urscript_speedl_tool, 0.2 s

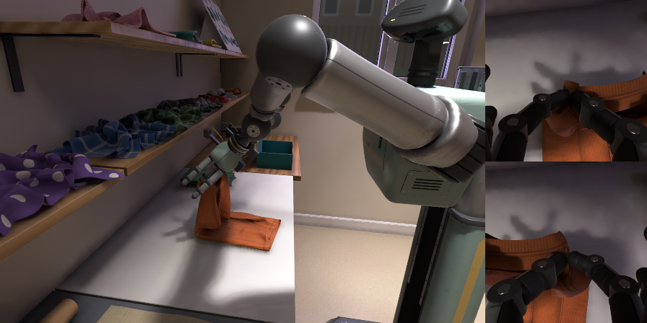R -70 328 886, -66 75 8, 13 1 99, 0, tips 0 -8 145, 23 78 145, 0 9 147, -23 78 145. L -103 321 784, -61 74 28, 40 -1 91, 0, tips 0 12 145, 23 -77 146, 0 -4 147, -23 -77 145. Base. Camera 1268, 1 32 95, 100 -2 0

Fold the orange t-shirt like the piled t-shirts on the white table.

speedl(in_tool([-0.084, -0.008, -0.002, -0.01, -0.11, -0.01]), a=5) # right
rq_move(255) # right
set_thumb([0.000, 0.000, 0.000]) # right
set_index([0.000, 0.000, 0.000]) # right
set_middle([0.000, 0.000, 0.000]) # right
set_ring([0.000, 0.000, 0.000]) # right
speedl(in_tool([-0.087, 0.010, -0.005, -0.03, -0.10, -0.03]), a=5) # left
rq_move(255) # left
set_thumb([0.000, 0.000, 0.000]) # left
set_index([0.000, 0.000, 0.000]) # left
set_middle([0.000, 0.000, 0.000]) # left
set_ring([0.000, 0.000, 0.000]) # left
set_base([0.000, 0.000, 0.00])
